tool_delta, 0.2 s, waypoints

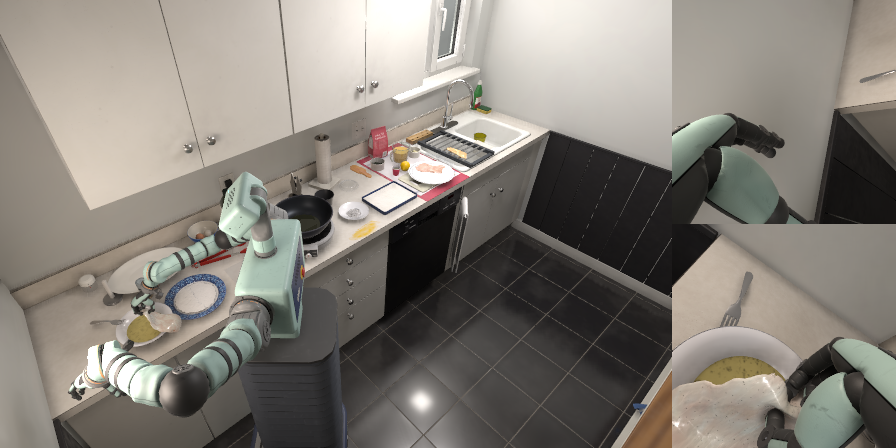R -779 1233 1018, 7 100 -6, -96 5 -29, 0, tips 14 26 91, 17 38 89, 6 38 53. L -654 989 556, 0 100 0, 100 0 -3, 81, tips 13 10 103, 18 -89 104, 3 -89 105. Base. Camera 1322, -2 62 78, 100 3 0

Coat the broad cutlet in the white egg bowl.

R496523531499505500500t502514493i502490494m500500500 L500500500 B500500500
